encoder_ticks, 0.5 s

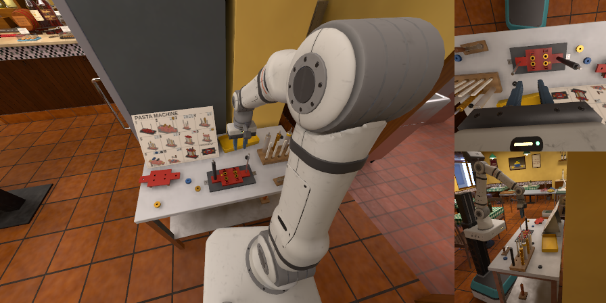R joints -10 9 119 0 52 0, 467 72 230, 0 0 -100, -17 98 0, 31. Torso joints 532. Base. Camera 2 147 721, 66 -3 -75, -4 -100 0
1936,2148,3406,2052,2638,2043,31,532,0,0,2048

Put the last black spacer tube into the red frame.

2122,2200,3344,2046,2649,1861,31,532,0,0,2048
